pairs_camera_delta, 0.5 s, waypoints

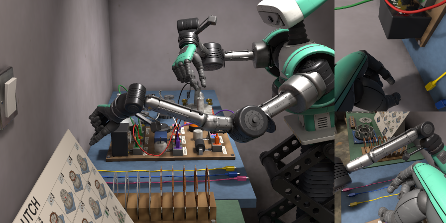R 98 -82 1491, 40 92 -3, -57 23 -79, 17, tips 15 25 124, 15 69 125, 6 43 74, -10 40 66, -22 39 59. L -216 82 1430, -68 71 16, 9 29 -95, 7, tips 15 -31 125, 16 -63 125, 6 -44 74, -10 -41 66, -22 -39 59. Base. Camera 591, -2 -96 -29

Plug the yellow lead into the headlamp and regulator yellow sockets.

R: position x=-9 y=+68 z=-18 rotation rx=+5.4 ry=+8.1 rz=+6.9 grip=-1 thumb thumb_x=+0 thumb_y=+0 thumb_z=+0 index index_x=+0 index_y=-1 index_z=+0 middle middle_x=+0 middle_y=+0 middle_z=+1 little little_x=+0 little_y=+0 little_z=+0 | L: position x=-11 y=+34 z=+11 rotation rx=-0.1 ry=+2.8 rz=+5.7 grip=-1 thumb thumb_x=+0 thumb_y=+0 thumb_z=+0 index index_x=+0 index_y=+0 index_z=+0 middle middle_x=+0 middle_y=+0 middle_z=+0 ring ring_x=+0 ring_y=+1 ring_z=+0 little little_x=+0 little_y=+0 little_z=+0 | base forward=+0 left=-1 turn_left=+0.0
